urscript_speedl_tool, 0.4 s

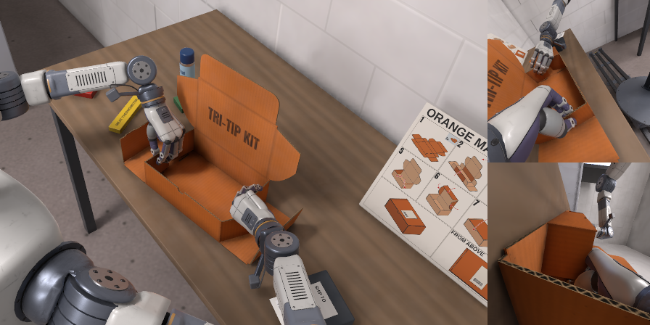R 88 930 737, 28 50 82, -89 -19 42, 0, tips 9 42 122, 21 52 125, 5 54 124, -12 55 123, -28 50 109. L -149 919 857, -13 98 -16, -75 1 66, 0, tips 15 -38 124, 21 -51 125, 4 -51 126, -13 -50 122, -27 -48 109. Base. Camera 1798, 5 73 68, 100 -7 0

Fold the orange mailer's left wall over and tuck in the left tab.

speedl(in_tool([0.000, 0.000, 0.000, 0.00, 0.00, 0.00]), a=5) # right
rq_move(255) # right
set_thumb([0.000, 0.000, 0.000]) # right
set_index([0.000, 0.000, 0.000]) # right
set_middle([0.000, 0.000, 0.000]) # right
set_ring([0.000, 0.000, 0.000]) # right
set_little([0.000, 0.000, 0.000]) # right
speedl(in_tool([0.000, -0.001, 0.001, 0.01, 0.00, 0.01]), a=5) # left
rq_move(182) # left
set_thumb([-0.002, 0.048, 0.001]) # left
set_index([-0.001, -0.053, 0.000]) # left
set_middle([0.002, -0.043, -0.002]) # left
set_ring([0.000, -0.055, 0.003]) # left
set_little([-0.003, -0.054, 0.002]) # left
set_base([0.000, 0.000, 0.000])
